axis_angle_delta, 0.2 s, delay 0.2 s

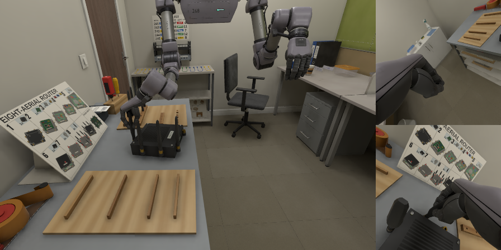R 489 -348 977, 2 -7 -100, -10 -99 6, 4, tips 15 38 123, 21 57 125, 5 57 124, -12 43 56, -28 40 51. L 469 280 1167, 1 0 -100, -97 25 -1, 0, tips 14 -39 124, 21 -48 125, 5 -49 125, -11 -51 122, -29 -52 109. Base. Camera 1220 -70 1366, -88 -4 -47, -3 100 -3

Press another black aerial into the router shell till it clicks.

right position: 0.1 0.0 0.2; rotation: 0.60 0.80 0.04 0.8; gripper: 0.0; thumb: 0.1 0.9 -0.3; index: 0.0 -0.5 -0.2; middle: 0.0 -0.4 -0.2; ring: 0.0 0.0 0.0; little: 0.0 0.0 0.0
left position: -0.1 0.1 0.0; rotation: 0.53 0.85 0.01 0.1; thumb: 0.1 -0.3 -0.1; index: 0.0 -0.3 0.0; middle: 0.0 0.1 -0.1; ring: -0.1 -0.1 0.0; little: 0.0 0.0 0.0
base: 0.0 0.0 0.0
